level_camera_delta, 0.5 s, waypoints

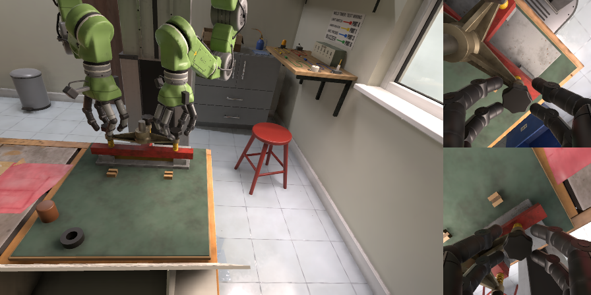R -283 350 578, 0 100 0, -88 0 47, 33, tips 19 -25 147, 18 24 146, -18 25 146, -18 -25 147. L -94 352 593, 1 100 -1, 71 0 70, 34, tips 18 25 146, 18 -25 146, -18 -25 146, -18 25 146. Base. Camera 487, 6 55 83, 99 -12 0

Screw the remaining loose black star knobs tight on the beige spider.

R499500500500381501480t500510500i500491500m500490500r500510500 L500500500499381502479t500491500i500511499m500511499r500489499 B500500500
